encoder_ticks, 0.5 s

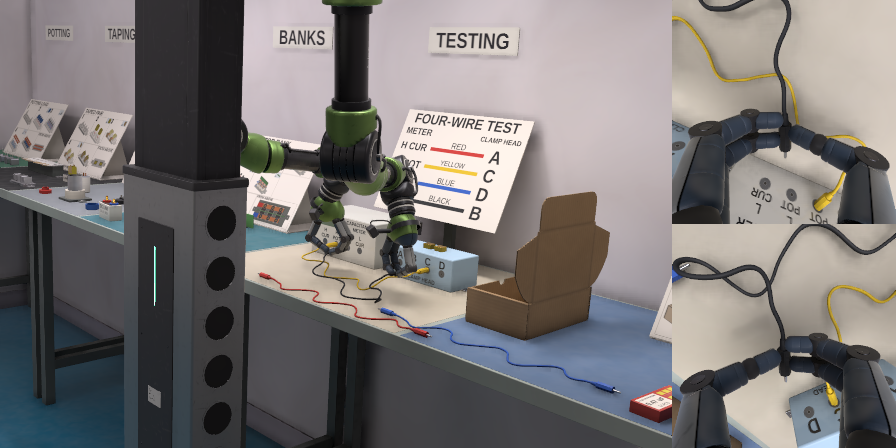R joints -29 0 83 -23 -107 -44, 403 -79 50, 6 12 -99, 32 94 13, 5, tips 0 -12 126, 12 9 130, -12 12 129. L joints -13 -1 85 -27 -99 -61, 430 172 47, 5 -15 -99, -29 94 -16, 5, tips 0 13 126, 12 -9 130, -12 -10 130. Torso joints 838. Base. Camera -957 -1302 528, 68 71 -19, 73 -68 5
1720,2052,2997,1788,832,1547,5,0,-12,126,12,9,130,-12,12,129,1901,2037,3011,1741,921,1359,5,0,13,126,12,-9,130,-12,-10,130,838,0,0,2048

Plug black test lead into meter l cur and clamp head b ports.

1678,2266,2682,1740,1003,1422,0,0,-4,122,12,2,125,-12,4,125,1926,2125,2877,1683,1093,1143,0,0,4,121,12,-1,125,-12,-2,125,838,0,0,2048
